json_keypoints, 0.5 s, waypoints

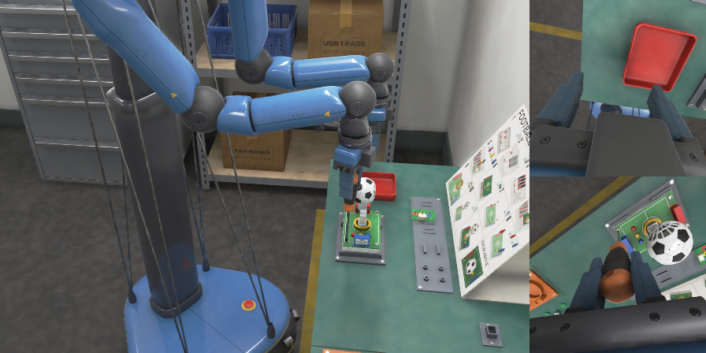R 492 108 207, -1 -1 -100, -24 97 0, 33. L 341 408 114, 0 0 -100, 59 -81 0, 82. Base. Camera 1123 -775 1045, -57 56 -60, 72 70 -3
{"right": {"points": [492.6, 108.7, 327.2, 498.0, 82.2, 207.3, 485.3, 133.9, 207.1]}, "left": {"points": [341.2, 407.8, 234.3, 371.6, 366.9, 114.2, 311.0, 449.6, 114.5]}, "base": [0.0, 0.0, 0.000]}

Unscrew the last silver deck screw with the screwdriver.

{"right": {"points": [493.0, 109.3, 323.9, 503.5, 107.5, 204.0, 483.7, 110.3, 203.9]}, "left": {"points": [342.1, 408.1, 234.1, 372.3, 367.2, 113.9, 311.8, 449.9, 114.2]}, "base": [0.0, 0.1, 0.000]}
